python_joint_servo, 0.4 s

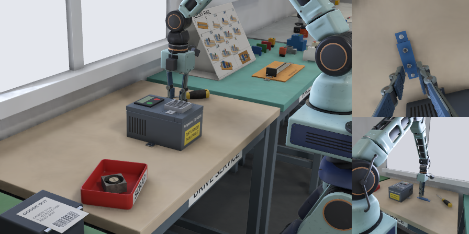R joints 8 38 10 100 -8 43 94, 536 -6 43, 0 0 -100, -100 -3 0, 27. Torso joints 380. Base. Camera -253 1296 593, 48 -80 -36, -85 -53 3
arm.servo_j([0.139, 0.663, 0.166, 1.749, -0.143, 0.746, 1.643])
arm.gripper.move(0.027)
torso.move(0.380)
base.move(0.000, 0.000, 0.000)

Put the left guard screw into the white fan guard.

arm.servo_j([0.132, 0.685, 0.161, 1.744, -0.145, 0.729, 1.647])
arm.gripper.move(0.021)
